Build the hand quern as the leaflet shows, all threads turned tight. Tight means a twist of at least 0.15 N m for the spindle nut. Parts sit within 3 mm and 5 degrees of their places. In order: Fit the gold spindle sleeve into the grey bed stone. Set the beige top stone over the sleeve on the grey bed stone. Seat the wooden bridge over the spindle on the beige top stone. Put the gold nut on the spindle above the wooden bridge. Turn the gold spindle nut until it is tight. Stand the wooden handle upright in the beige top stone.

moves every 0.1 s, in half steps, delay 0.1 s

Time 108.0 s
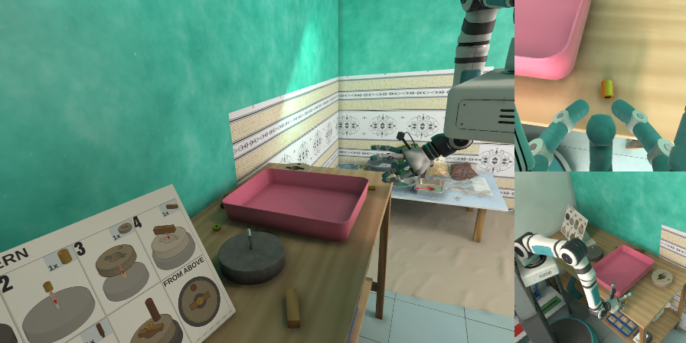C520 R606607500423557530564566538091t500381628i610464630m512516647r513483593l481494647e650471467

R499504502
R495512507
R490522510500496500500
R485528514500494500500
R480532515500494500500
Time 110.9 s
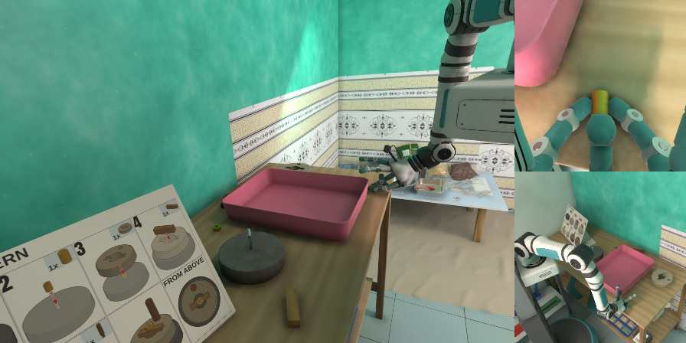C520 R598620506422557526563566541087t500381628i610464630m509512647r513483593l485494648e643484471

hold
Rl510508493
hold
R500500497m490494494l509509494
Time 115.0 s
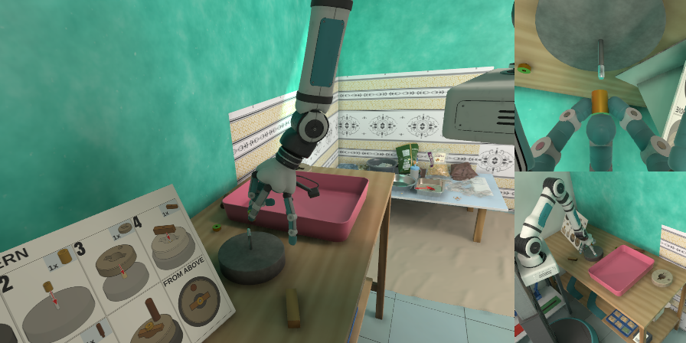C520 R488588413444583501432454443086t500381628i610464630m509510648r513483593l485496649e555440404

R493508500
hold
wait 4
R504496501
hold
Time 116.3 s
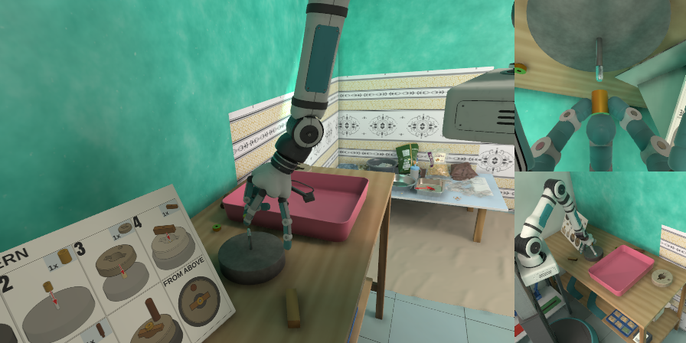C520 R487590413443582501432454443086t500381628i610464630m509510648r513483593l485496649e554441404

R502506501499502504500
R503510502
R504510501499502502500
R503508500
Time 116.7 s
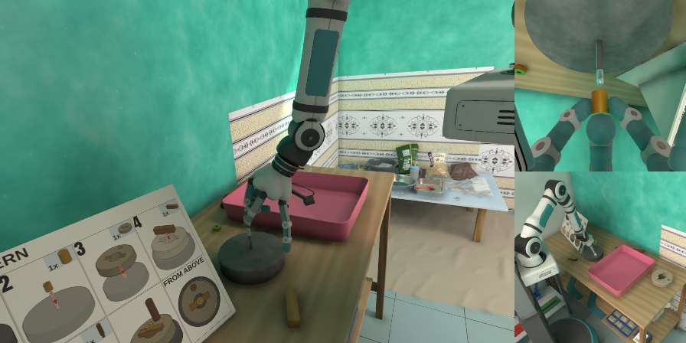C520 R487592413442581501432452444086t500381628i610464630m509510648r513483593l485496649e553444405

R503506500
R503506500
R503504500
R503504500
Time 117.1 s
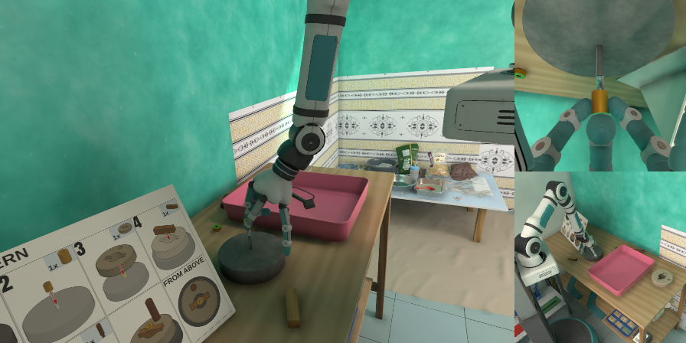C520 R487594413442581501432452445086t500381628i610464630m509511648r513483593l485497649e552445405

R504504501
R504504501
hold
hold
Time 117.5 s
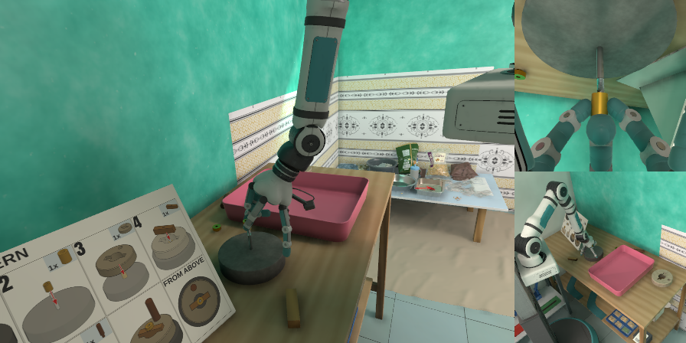C520 R487594413441581501432451445086t500381628i610464630m508512647r513483593l484497649e552446405

hold
R503494500
R503486500
R503484500l511506494
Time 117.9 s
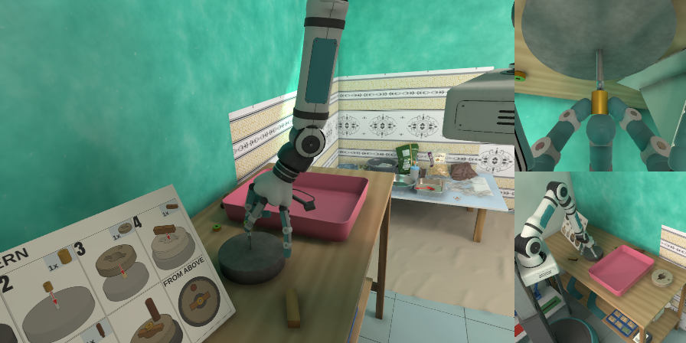C520 R487594413442581501432452445086t500381628i610464630m509510647r513483593l485496649e552445405

R503486500l512506494
hold
hold
hold
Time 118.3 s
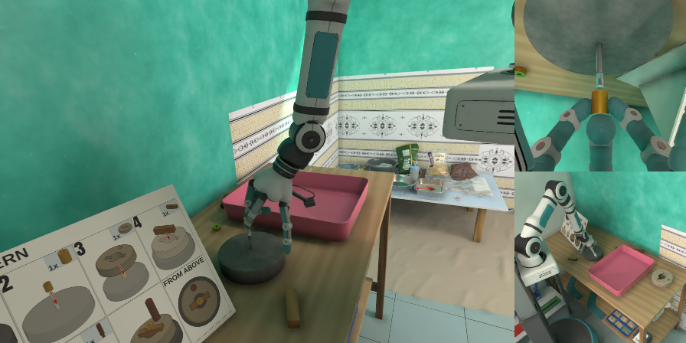C520 R487592413442581501432452445086t500381628i610464630m509510648r513483593l485496649e553444405

R503500500503496500500
R503502500505494496500
R503504500504496498500
R503504500
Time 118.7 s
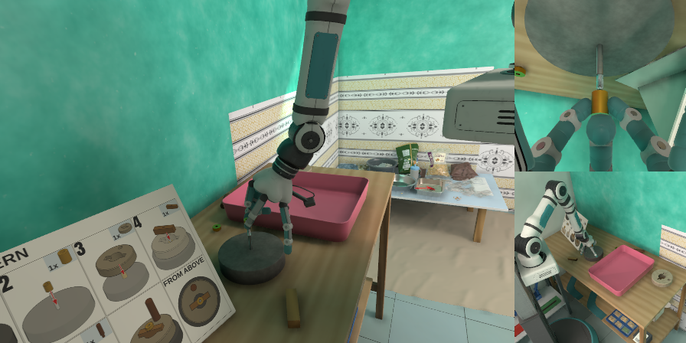C520 R487593413443582501433454442086t500381628i610464630m509510648r513483593l485496649e552444404

R503506500
R503504500
R503502500
R503500500
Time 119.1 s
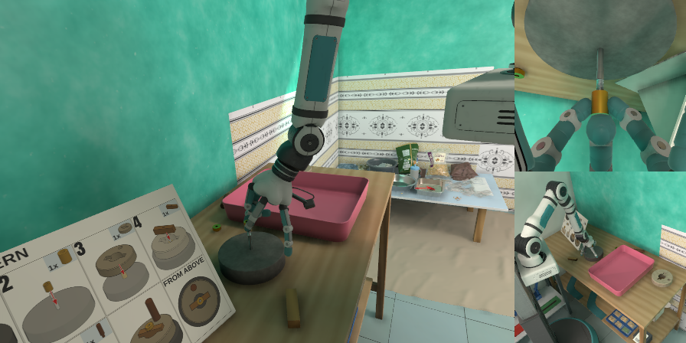C520 R487594413443582501433454442086t500381628i610464630m509510648r513483593l485496649e552445405

hold
hold
R503504500
R503512500
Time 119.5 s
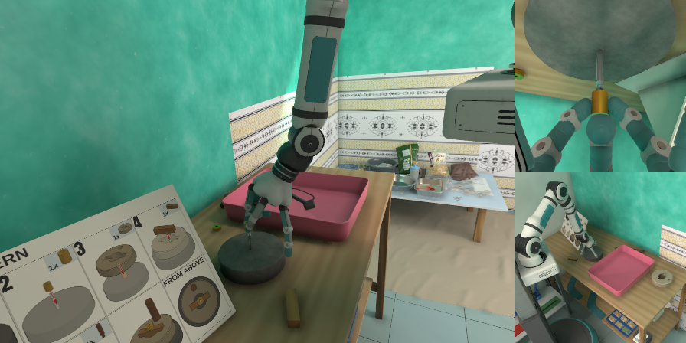C520 R487595413443582501433454442086t500381628i610464630m509510648r513483593l485496649e551446405

R502522501
R502530501
R504534501
R503532500
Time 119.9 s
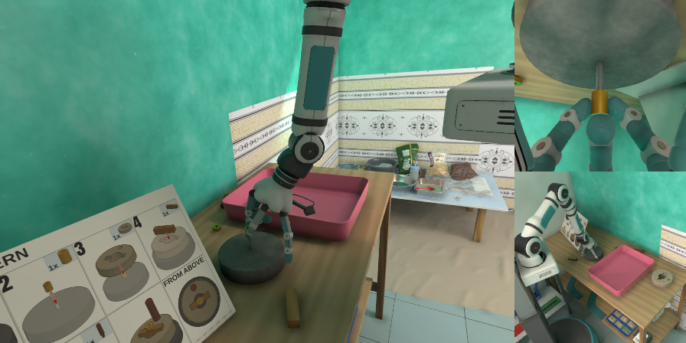C520 R487601413443582501433454441086t500381628i610464630m509510647r513483593l485496649e548452406

R502530501
R503526500
R503520500
R503510500
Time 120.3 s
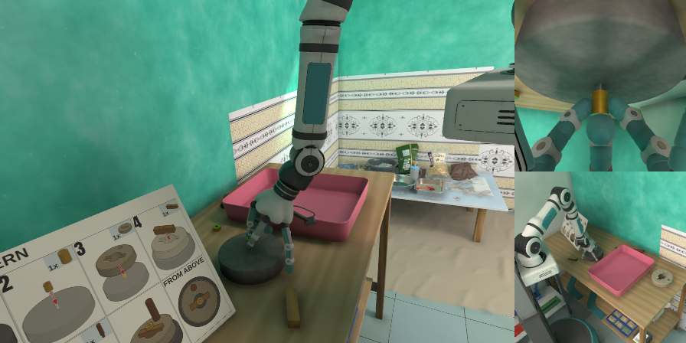C520 R487607413443582501433454442086t500381628i610464630m509510647r513483593l485497649e546456406

R503504500
hold
Rr499499500
hold
Rm504506500l494498500
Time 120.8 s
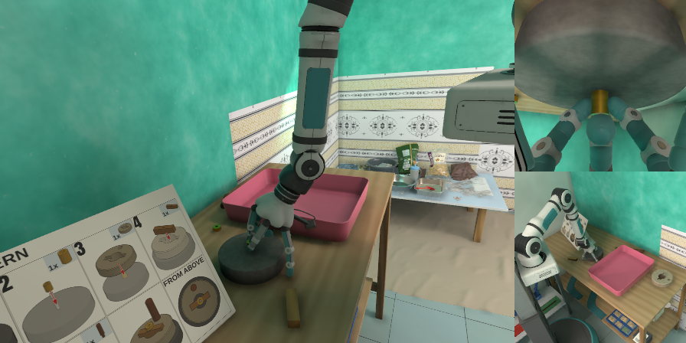C520 R487609413443582501433454441086t500381628i610464630m509510647r513483593l485497649e546458406

Rm505507500r499500500l492498500
Rl492498500
Rm506507500r499501501l491497501
Rm503504501l497499501
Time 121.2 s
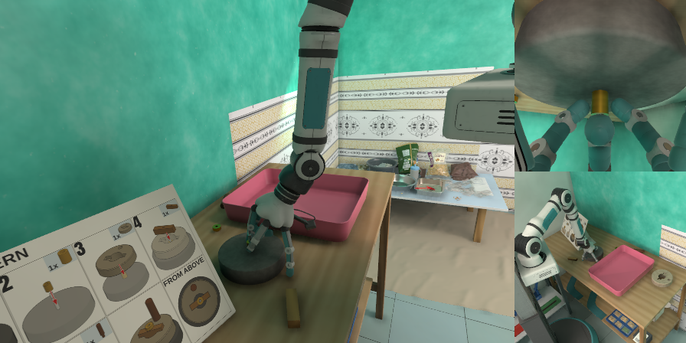C520 R487609413443582501433454441091t500381628i610464630m513516647r512483592l479495649e546458406

Rm501502501r500501503
Rl502500500
Rr501501503
Rm500499500
hold
Rr500501501
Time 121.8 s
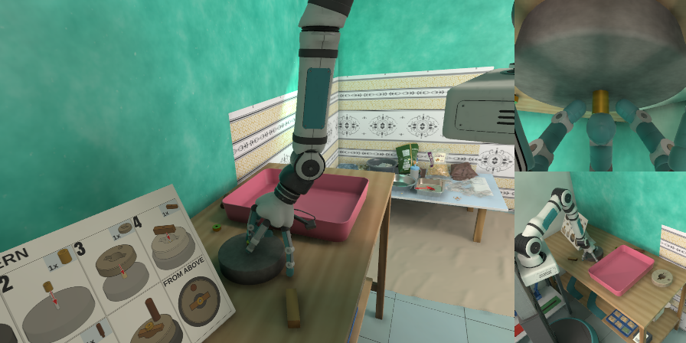C520 R487609413443582501433454442093t500381628i610464630m516518648r513483593l477494650e546458406

Rr499500500
Rr498500499
R502496501r498500498
R502484501r498500498
R502468501
R503444500m500501499r500500501l499499499
R503426500m500502499r501500501l499499498
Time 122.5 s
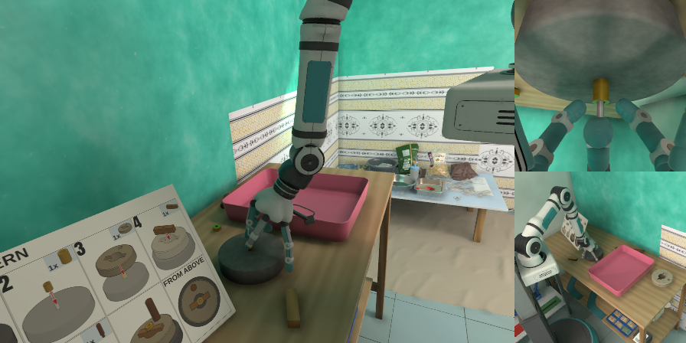C520 R487602413443582501433454442093t500381628i610464630m516518648r511483592l477494649e548452406

R503424500l498499498
R503434500r501500501
R503450500m500502500
R503468500l499499499
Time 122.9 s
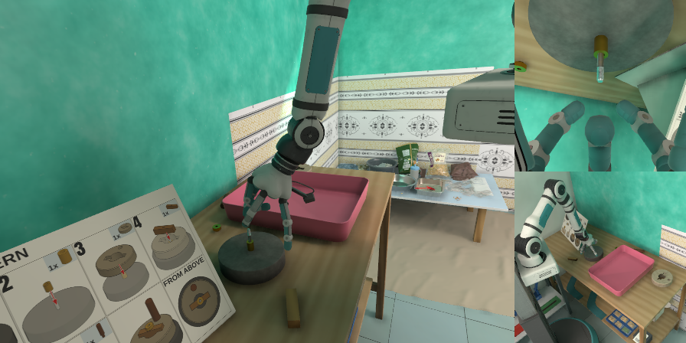C520 R487588413443582501433454442094t500381628i610464630m516520647r512483593l475493647e555440404

hold
hold
R502498501
hold
R503496500
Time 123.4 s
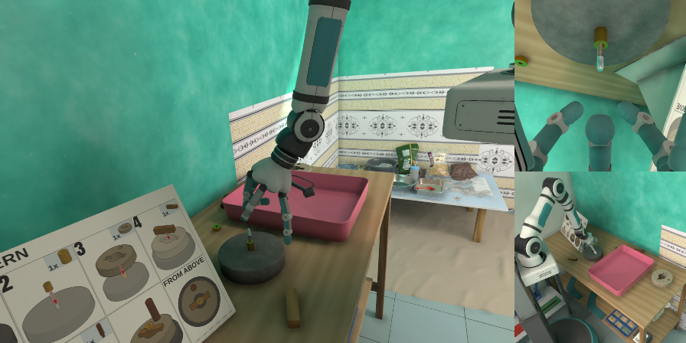C520 R487586413443582501433454442095t500381628i610464630m515522647r512483593l475492646e556439403

B507495500
B517488500
B529480500
B537474500
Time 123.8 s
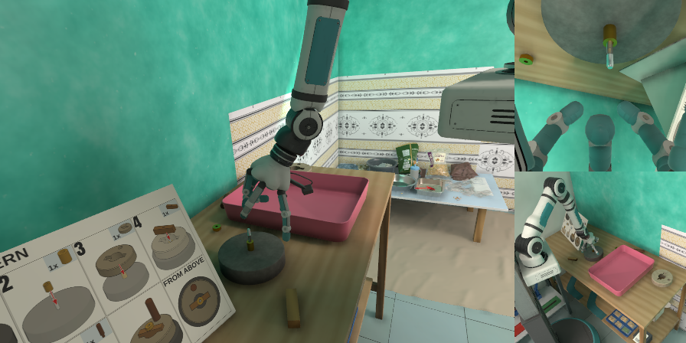C520 R486586420443582502433454441095t500381628i610464630m516522647r512483593l475492646e555438412

B540471500
B538472500
B533476500
B524483500
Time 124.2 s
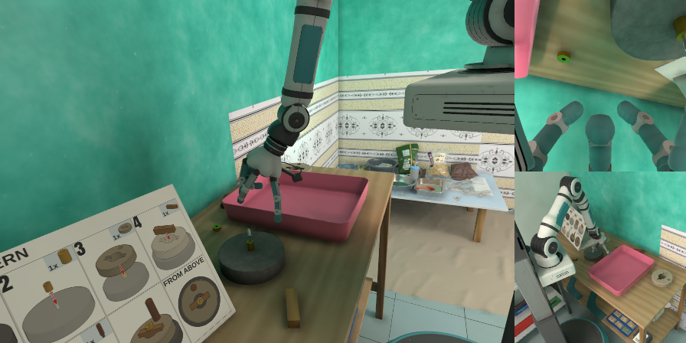C520 R483586442443582501433454442095t500381628i610464630m515522647r512483593l475492646e552438432

B512492499
hold
hold
hold
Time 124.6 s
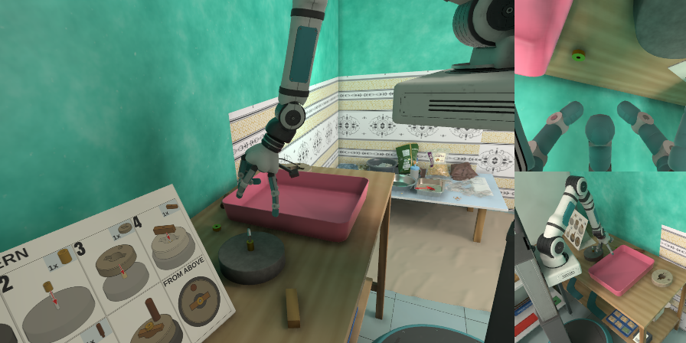C520 R482586445443582501433454442095t500381628i610464630m515522647r512483593l475492646e551438435

hold
hold
hold
hold
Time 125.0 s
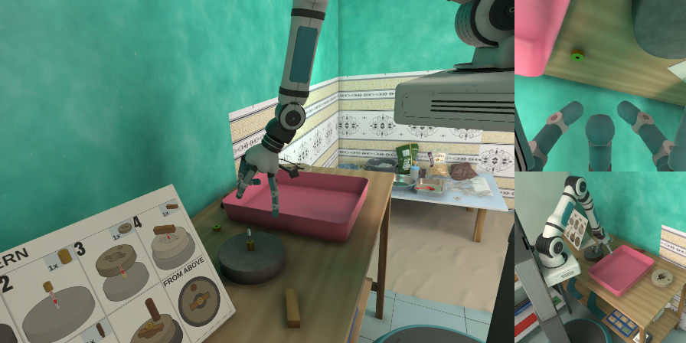C520 R482586445443582501433454442095t500381628i610464630m515522647r512483593l475492646e551439436

hold
R504498515t500514510i470510515m515520502r492511524l477492503
R509498536501502498500t500542519i459513517m526536500r468544551l457486501
R514498564503504495500t500541516i466511513m526536498r449571549l458486499
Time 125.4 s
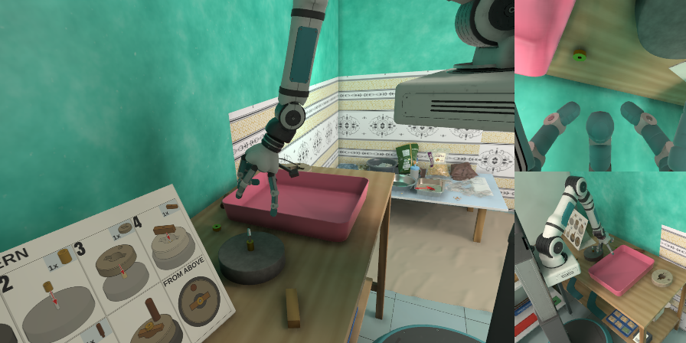C520 R483586449443582502432455442089t500397639i588471642m527537649r505493617l457486649e552439438

R518496586508508489500t500525508i486505504m519526497r454564531l469490497
R521496605511514478500t500503502i501500501m512516498r466548507l481494498
R523496609512518472500t500492500i508498500m509512499r479528498l486496499
R522498584509516477500t500490500i510497500m507510499r486519498l488496499
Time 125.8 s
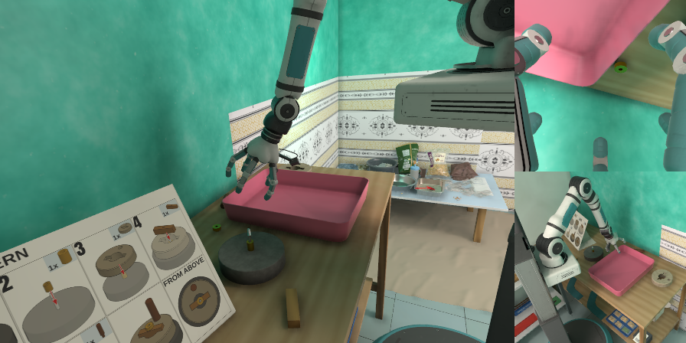C520 R486586468454588511424466445137t500420647i576475647m546563647r459557648l425476647e554438444

R515498552503510485500t500492500i508497500m506508500r491512499l491497500
R511496540503508490500
R511496540503506492500
R509496539501506491500
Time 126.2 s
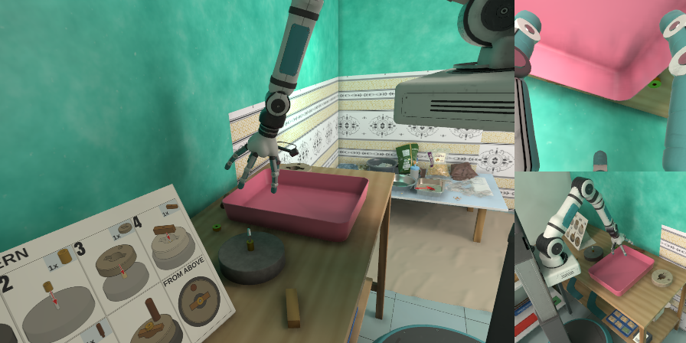C520 R490587481465592517416478450158t500410647i586472646m553574647r447573647l414472647e556439448

R511498537501506491500
R515498555501506488500
R526498587499512480500
R534500612497516476500
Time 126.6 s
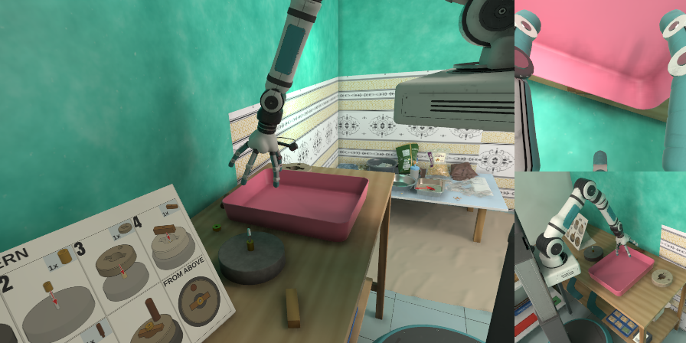C520 R493587491474595519412485454158t500410647i586472646m553573647r447573647l414472647e556440451

R539502621495516477500
R543502619492516480500
R546502618490516483500
R549506618488516486500
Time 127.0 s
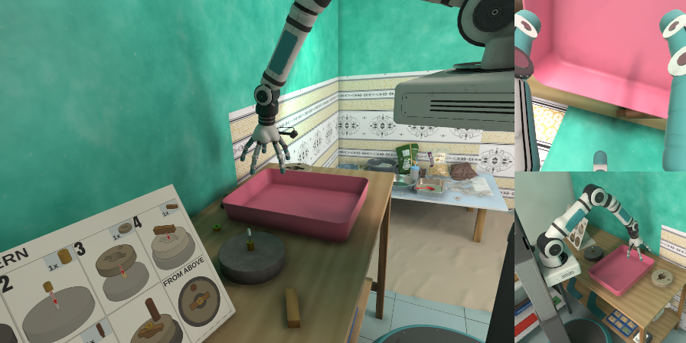C520 R503588520494599515405499467158t500410647i586472646m553573647r447573647l414472647e560450467

R551508615485516490500
R555512613485516494500
R559516610486518500500
R564522604489520502500
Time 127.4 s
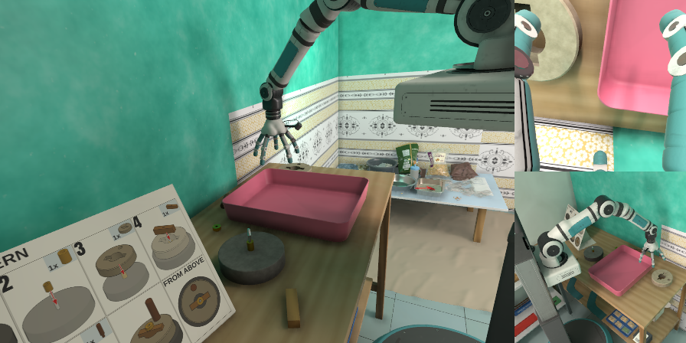C520 R513590542500600504402501478158t500410647i586472646m553573647r447573647l414472647e564461478

R566528593494518501500
R563534574500514500500
R553538547502508501500
R540538523500504500500
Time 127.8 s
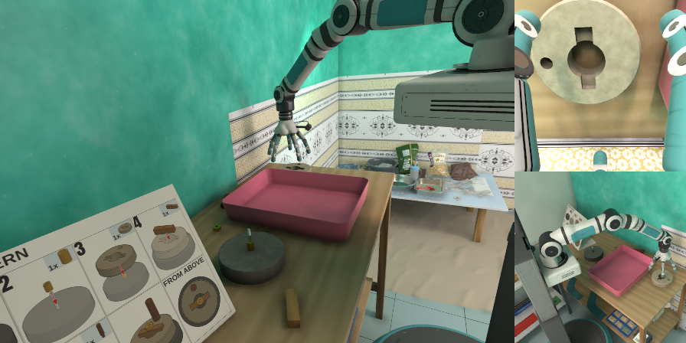C520 R526597561500600500401500490158t500410647i586472646m553573647r447573647l414472647e572476489

R525530506
R514518498
R507506497
hold
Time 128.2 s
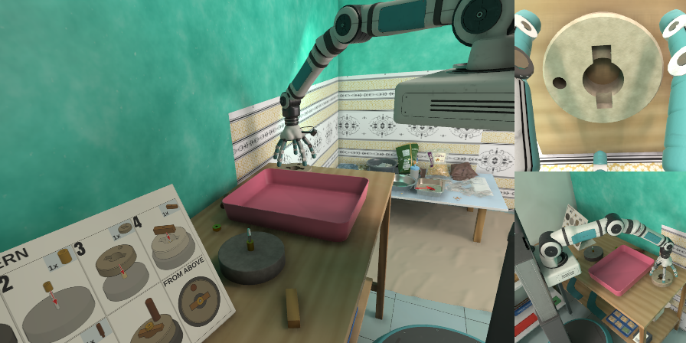C520 R531603562500600500400500491158t500410647i586472646m553573647r447573647l414472647e575482491

hold
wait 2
R501498496
hold
R500498497
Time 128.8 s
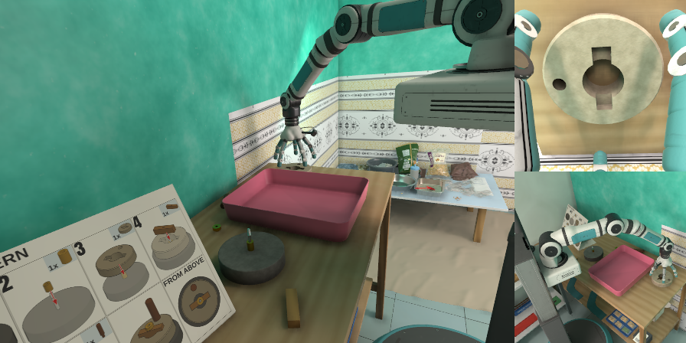C520 R531603562500600500400500491158t500410647i586472646m553573647r447573647l414472647e575481491

hold
hold
hold
R502508497502498501500
R503520495502496501500
